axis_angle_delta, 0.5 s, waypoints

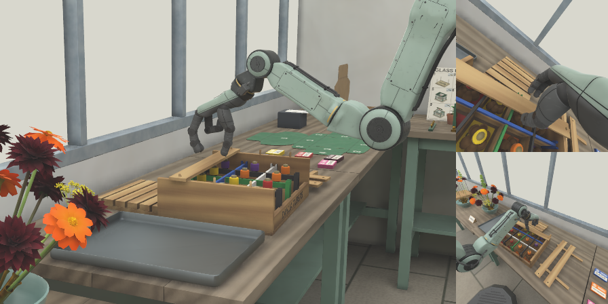R 551 -330 150, 4 -3 -100, 84 -54 5, 54, tips 19 19 149, 31 92 150, 8 93 150, -13 50 75. Base. Camera 776 1284 467, -16 -97 -20, -99 16 1

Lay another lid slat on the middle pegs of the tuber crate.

position: -7.9 -9.4 0.7; rotation: 0.01 -0.01 -1.00 34.4; gripper: 5.4; thumb: 0.1 0.0 0.0; index: 0.0 0.0 0.0; middle: 0.0 0.0 0.0; ring: 0.0 -0.2 0.5
base: 0.0 0.0 0.0
